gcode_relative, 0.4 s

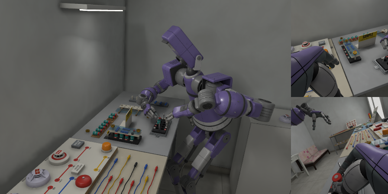R 260 -83 899, -49 73 -48, 73 64 23, 7, tips 15 32 124, 15 63 125, 6 45 63, -10 43 56. L 361 297 1062, -27 -32 -91, -76 64 0, 96, tips 15 12 123, 21 -106 124, 4 -106 125, -13 -107 122. Base. Camera 1012 1175 1582, -43 -83 -35, -90 44 5

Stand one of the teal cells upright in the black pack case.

T1 G91 G1 X-0.5 Y-0.5 Z-8.7 A0.0 B0.0 C0.0 S0.0
T1 M100 (thumb) -1.0 -9.5 4.4
T1 M100 (index) -1.5 8.5 4.5
